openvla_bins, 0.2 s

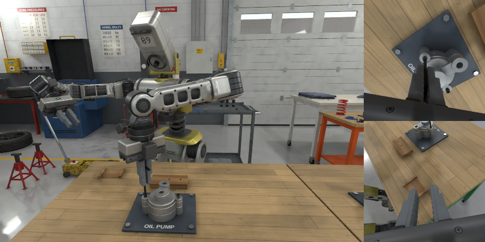R -405 7 741, 68 71 -19, -47 23 -85, 21. L -99 159 540, 2 97 25, 77 -17 61, 5. Base. Camera 404, -1 -97 -26

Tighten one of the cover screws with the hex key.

128 128 128 128 128 128 48 127 128 127 130 206 149 0 128 128 128
